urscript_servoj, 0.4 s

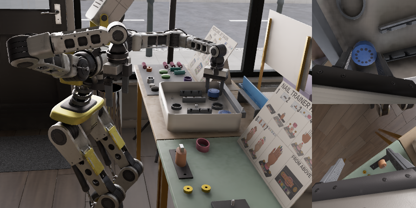R joints 11 116 14 116 -55 99 -150, 295 -360 265, 0 0 -100, 0 100 0, 110. L joints 87 52 -86 85 87 -91 118, 502 306 63, 0 1 -100, -100 8 0, 58. Torso joints 344. Base. Camera 765 -1352 740, -29 86 -42, 94 34 4
servoj([0.1973, 2.0325, 0.2397, 2.0331, -0.9580, 1.7345, -2.6173]) # right
rq_move(0) # right
servoj([1.5101, 0.9053, -1.5007, 1.4799, 1.5251, -1.5914, 2.0633]) # left
rq_move(122) # left
set_torso([0.344])
set_base([0.000, 0.000, 0.0000])

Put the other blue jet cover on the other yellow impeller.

servoj([0.1926, 2.0347, 0.2419, 2.0318, -0.9571, 1.7325, -2.6177]) # right
servoj([1.4990, 0.9042, -1.5017, 1.4722, 1.5205, -1.5817, 2.0568]) # left
rq_move(144) # left
set_base([0.000, 0.000, 0.0002])
